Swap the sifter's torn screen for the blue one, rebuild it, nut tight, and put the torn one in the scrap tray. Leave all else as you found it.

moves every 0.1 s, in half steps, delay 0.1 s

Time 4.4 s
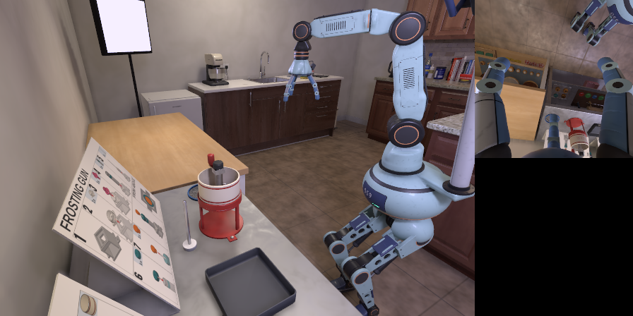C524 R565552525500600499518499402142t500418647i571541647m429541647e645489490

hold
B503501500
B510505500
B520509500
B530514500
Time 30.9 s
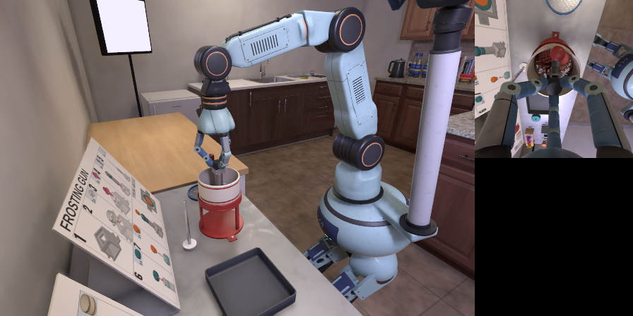C524 R486572401500600500599500511022t500481646i517509646m484509646e566493432

hold
R500498500500500500500
hold
Rt500509496i489492494m512494494
Rt500503499i496497499m504498499
Rt500499500i501501500m499501500
R500500500t500497500i503502500m498502500
Rt500496500i504502500m497502500
hold
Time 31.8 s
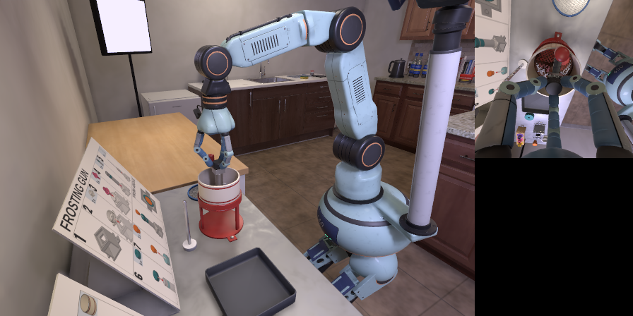C524 R486572401500600500599500515027t500478646i519511646m482511646e566493432

Rm497502500
Rt500498500i502501500
Rm498501500
Rt500498500m498501500
R500498500500508500500i501501500
R500494500500546500500
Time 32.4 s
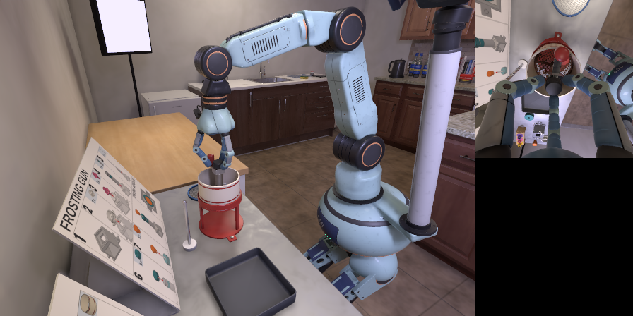C524 R486572401500600500599500515035t500475646i522512646m478513646e566493432

R500492500500588500500
R500494500501608502500
R500498500501612502500
R500500500500612500500
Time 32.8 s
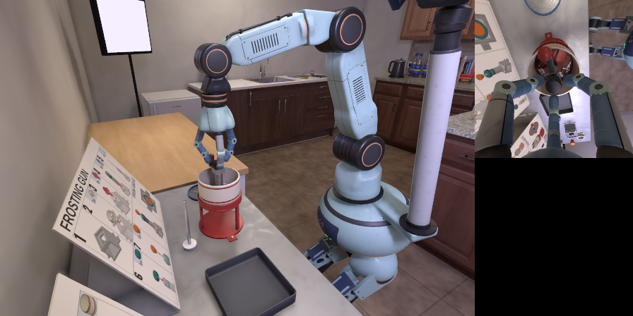C524 R486570401500600500593500462037t500474646i523513646m477513646e566493432

R500500500498612501500
R500500500501612502500
R500500500501612502500
R500500500500612500500
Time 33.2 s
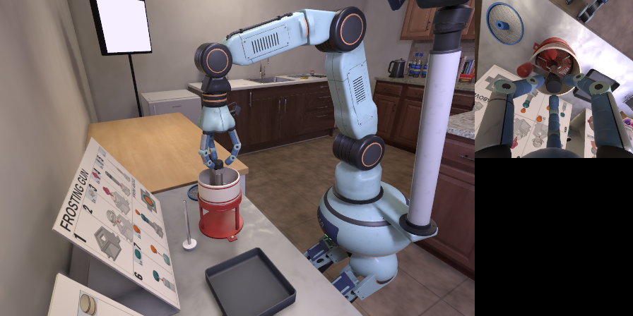C524 R486570401500600500533500406037t500474646i523513646m477513646e566493432

R500500500498612501500
R500500500498612501500
R500500500500612500500
R500500500500612500500
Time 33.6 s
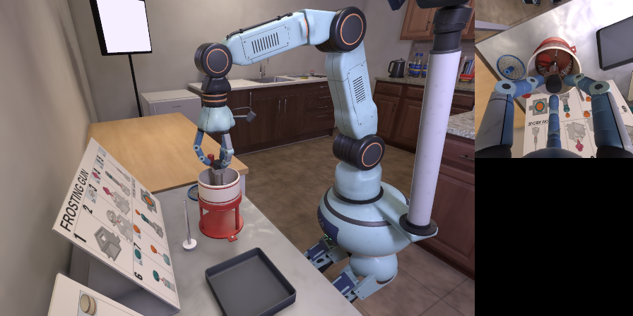C524 R486570401500600500453500412037t500474646i523513646m477513646e566493432

R500500500501610502500
R500500500501612502500
R500500500500612500500
R500500500498612501500
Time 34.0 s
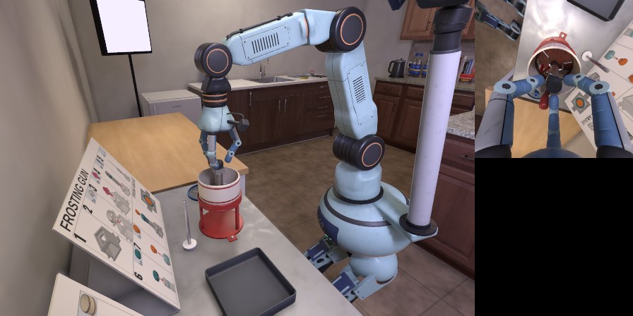C524 R486570401500600500406500466037t500474646i523513646m477513646e566493432

R498500501499612503500
R500500500501612502500
R500500500500612500500
R500500500500612500500
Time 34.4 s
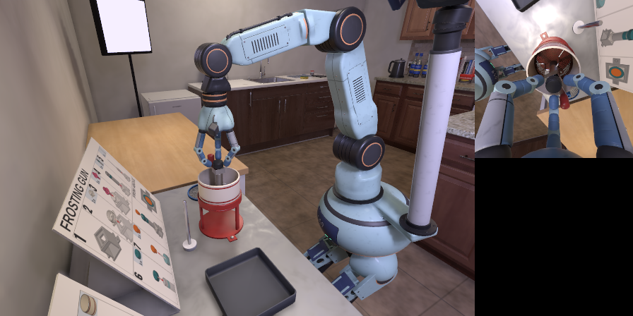C524 R486570401500600500412500547037t500474646i523513646m477513646e566493432

R500500500501612502500
R500500500499612503500
R500500500499612503500
R500500500500612500500
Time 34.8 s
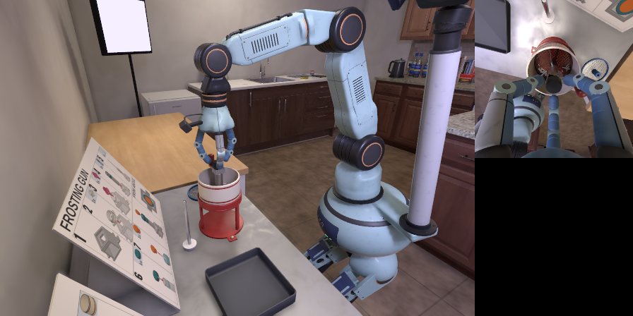C524 R486570401500600500476500597037t500474646i523513646m477513646e566493432

R500502500500612500500
R500506500501610502500
R500508500501604502500
R500506500500564500500
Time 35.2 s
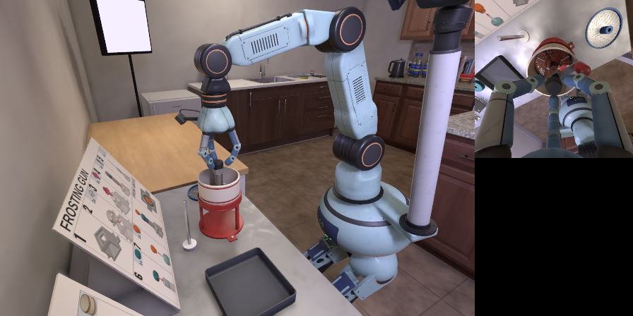C524 R486571401500600500565500576037t500474646i523513646m477513646e566493432

R500502500500522500500
R500500500500504500500
hold
Rt500504500i496498500m504498500
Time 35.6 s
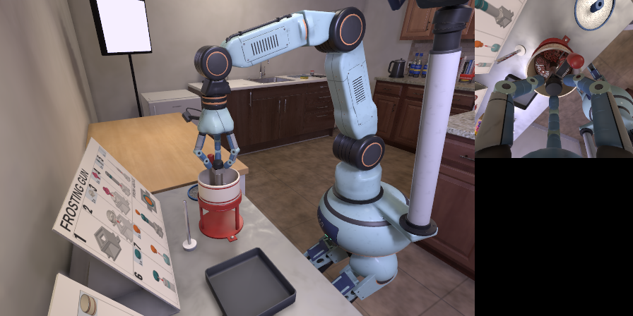C524 R486572401500600500584500554037t500474646i523513646m477513646e566493432

hold
Ri496498500m504498500
Rt500504500i496497500m504498500
Rt500504500i496497500m504498500
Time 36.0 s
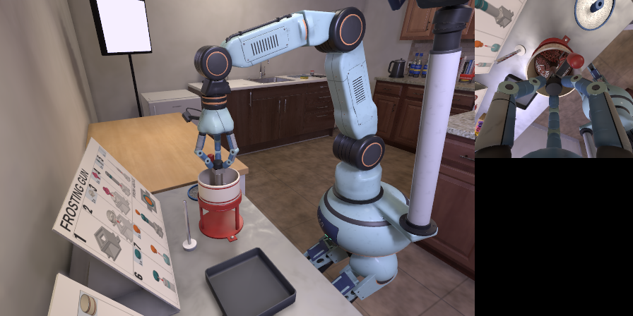C524 R486572401500600500584500555029t500478646i519511647m481511646e566493432

Ri496497500m504497500
Rt500501500i497498499m503498499
Rt500506497i491495495m509495495
R500500500t500511494i485492491m515491491
Rt500512494i484491491m516491491
R500498500500492500500
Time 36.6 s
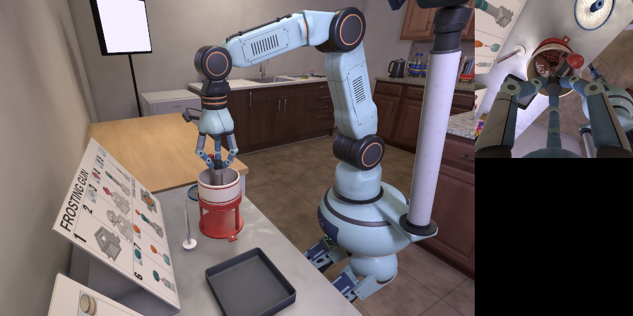C524 R486572401500600500584500555023t500480646i517509646m483510646e566493432

R500498500500454500500
R500498500500412500500
R500496500500392500500
R500496500499388498500
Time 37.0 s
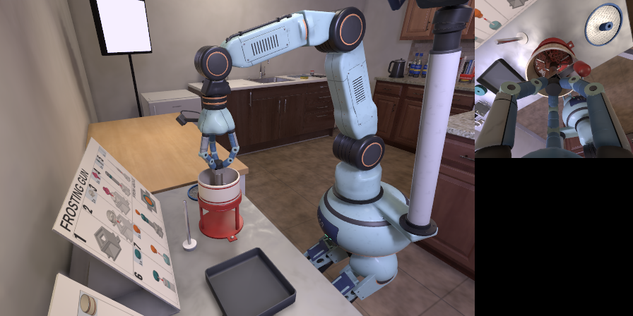C524 R486572401500600500553500585022t500481646i516510646m483509646e566493432

R502498499499388498500
R502498499500388500500
R502498499500388500500
R500498500499388498500
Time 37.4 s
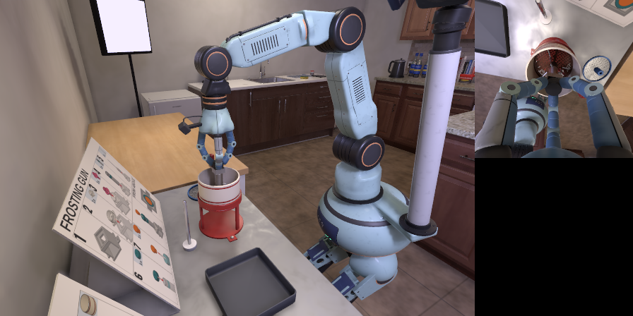C524 R486572401500600500483500598022t500481646i516510646m483509646e566493432

R500498500501388497500i486489492m516493492
R502498499502388499500
R502498499500388500500
R501498502499388498500
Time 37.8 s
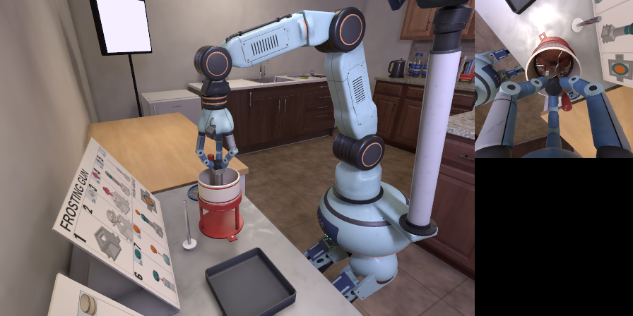C524 R486572401500600500410500544022t500481645i516510646m483509646e566493432

R501498502499388498500
R500498500500388500500
R500498500500388500500
R500498500502388499500
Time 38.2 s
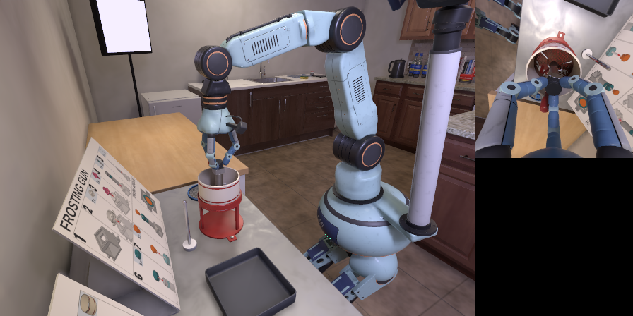C524 R486572401500600500407500462022t500481646i516509646m483509646e566493432

R500498500502388499500
R500498500501388497500
R501498502501388497500
R500498500500390500500
